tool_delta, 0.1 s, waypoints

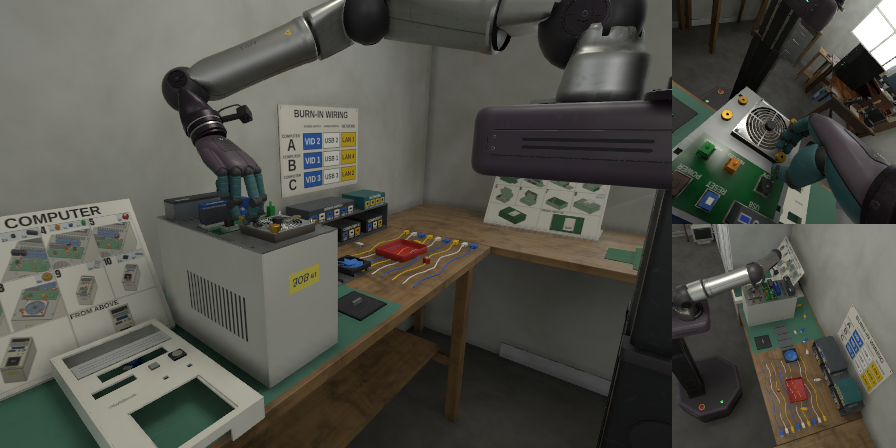R -160 149 612, 0 100 1, 79 0 -62, 22, tips 15 28 125, 24 65 125, 6 65 125, -10 40 66, -21 39 60. Base. Camera 422, 0 26 97, 100 0 0

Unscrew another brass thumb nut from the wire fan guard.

R499500500500499510499t500500500i500501501m500500500r500501499l500500500 B500500500
